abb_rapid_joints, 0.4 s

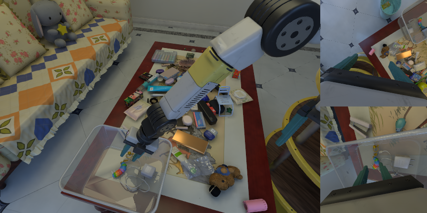R joints 20 80 -11 61 -20 7 128, 774 -454 613, 42 -24 -88, -67 57 -48, 39. L joints -32 34 -1 109 -11 42 40, 505 -91 920, 0 0 -100, 0 -100 0, 110. Camera 838 -101 1243, -34 -60 -72, -87 50 0
T_ROB_R: MoveAbsJ [19.8,79.7,-10.5,61.5,-20.0,7.3,127.6], vmax, fine, tool0;
T_ROB_R: g_MoveTo 38.6;
T_ROB_L: MoveAbsJ [-32.0,34.3,-0.9,108.7,-11.1,42.3,39.8], vmax, fine, tool0;
T_ROB_L: g_MoveTo 110.0;

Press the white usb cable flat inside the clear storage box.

T_ROB_R: MoveAbsJ [17.5,67.2,-11.2,74.0,-18.4,7.8,125.8], vmax, fine, tool0;
